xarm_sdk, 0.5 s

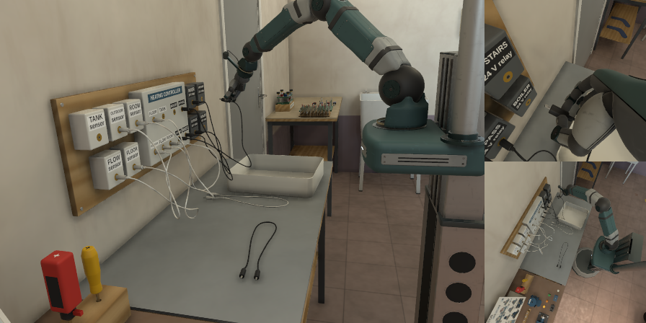R 681 -344 355, 52 34 -78, 9 -93 -35, 2, tips 18 34 106, 20 57 108, 7 45 62. Base. Camera 173 1135 566, 28 -92 -28, -96 -28 -5
arm.set_servo_cartesian([680.9, -344.0, 355.1, -156.1, -30.9, -7.5])
arm.set_gripper_position(19)
arm.move_thumb(18.2, 33.7, 106.4)
arm.move_index(19.6, 56.8, 108.2)
arm.move_middle(6.7, 45.0, 62.4)
base.move(0.0, 0.0, 0.0)

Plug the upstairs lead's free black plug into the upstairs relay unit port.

arm.set_servo_cartesian([749.2, -358.3, 350.6, -154.5, -31.3, -8.8])
arm.set_gripper_position(0)
arm.move_thumb(18.2, 39.5, 103.6)
arm.move_index(20.4, 49.2, 104.0)
